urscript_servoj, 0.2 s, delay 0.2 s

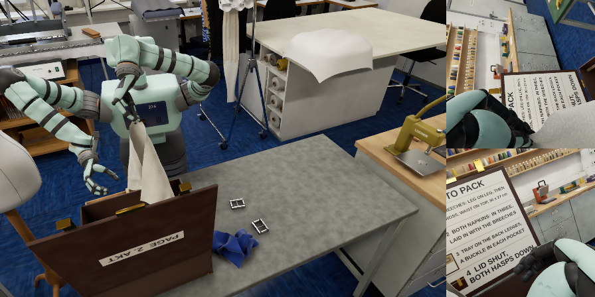R joints 147 66 -147 135 163 57 20, 526 -133 305, 51 77 -38, 83 -55 0, 42, tips 13 12 104, 18 66 105, 4 67 105. L joints 130 36 -61 74 109 -111 48, 538 -10 530, 43 38 -82, -72 69 -6, 0, tips 12 -42 104, 19 -42 106, 3 -41 105. Torso joints 223. Base. Camera 1250 46 935, -77 20 -61, 27 96 -2
servoj([2.5580, 1.1478, -2.5665, 2.3527, 2.8536, 0.9909, 0.3487]) # right
rq_move(123) # right
set_thumb([0.013, 0.012, 0.104]) # right
set_index([0.018, 0.066, 0.105]) # right
set_middle([0.004, 0.067, 0.105]) # right
servoj([2.2657, 0.6239, -1.0732, 1.2890, 1.8943, -1.9447, 0.8345]) # left
rq_move(255) # left
set_thumb([0.012, -0.042, 0.104]) # left
set_index([0.019, -0.042, 0.106]) # left
set_middle([0.003, -0.041, 0.105]) # left
set_torso([0.223])
set_base([0.000, 0.000, 0.0000])

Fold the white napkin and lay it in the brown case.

servoj([2.5580, 1.1487, -2.5664, 2.3525, 2.8526, 0.9894, 0.3490]) # right
servoj([2.2666, 0.6241, -1.0745, 1.2894, 1.8952, -1.9459, 0.8374]) # left
set_thumb([0.018, -0.075, 0.082]) # left
set_index([0.014, -0.015, 0.090]) # left
set_middle([0.004, -0.029, 0.097]) # left
